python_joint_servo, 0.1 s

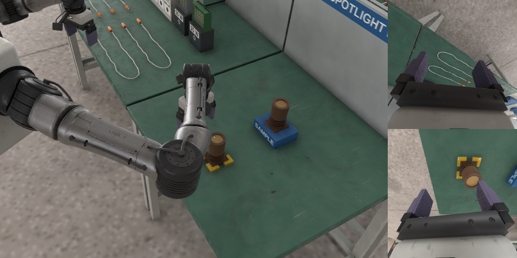R joints 43 81 -47 117 82 -90 138, 397 -446 194, 0 0 -100, 97 -25 0, 94. L joints 70 25 -61 115 81 -115 83, 442 77 272, 0 0 -100, 0 100 0, 94. Torso joints 380. Base. Camera -301 -934 1062, 56 40 -73, 58 -81 0
right.servo_j([0.747, 1.416, -0.818, 2.050, 1.439, -1.571, 2.416])
right.gripper.move(0.094)
left.servo_j([1.220, 0.437, -1.068, 2.001, 1.408, -2.011, 1.447])
left.gripper.move(0.094)
torso.move(0.380)
base.move(0.000, 0.000, 0.000)

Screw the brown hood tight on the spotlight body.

finish()
